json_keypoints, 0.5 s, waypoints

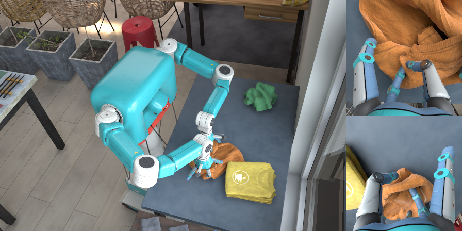R 438 -153 51, 0 1 -100, -81 59 0, 36, tips 0 -25 123, 90 0 114, 0 25 123, -91 0 113. L 386 -23 39, -1 -1 -100, 85 -53 0, 0, tips 0 13 121, 75 0 122, 0 0 123, -75 0 122. Base. Camera 839 -873 1369, -40 54 -74, 87 48 -12
{"right": {"points": [437.4, -153.8, 171.0, 460.4, -169.5, 50.9, 414.9, -136.6, 51.0], "thumb": [0.0, -24.9, 123.1], "index": [90.1, 0.0, 113.8], "middle": [0.0, 24.7, 123.4], "ring": [-91.3, 0.0, 112.8]}, "left": {"points": [387.0, -20.9, 159.2, 394.8, -27.8, 39.2, 377.9, -17.3, 39.2], "thumb": [0.0, 12.9, 121.1], "index": [75.0, 0.0, 121.8], "middle": [0.0, 0.3, 123.4], "ring": [-75.4, 0.0, 122.0]}, "base": [0.0, 0.0, 0.000]}

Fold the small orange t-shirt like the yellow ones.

{"right": {"points": [437.7, -153.8, 172.4, 457.5, -167.3, 52.3, 418.2, -138.9, 52.5], "thumb": [0.0, -19.9, 123.1], "index": [96.1, 0.0, 108.8], "middle": [0.0, 18.7, 123.4], "ring": [-96.3, 0.0, 108.8]}, "left": {"points": [387.0, -20.9, 159.1, 394.8, -27.8, 39.2, 377.8, -17.3, 39.1], "thumb": [0.0, -14.6, 100.1], "index": [75.3, 0.0, 122.1], "middle": [0.0, 38.3, 78.8], "ring": [-75.4, 0.0, 122.1]}}
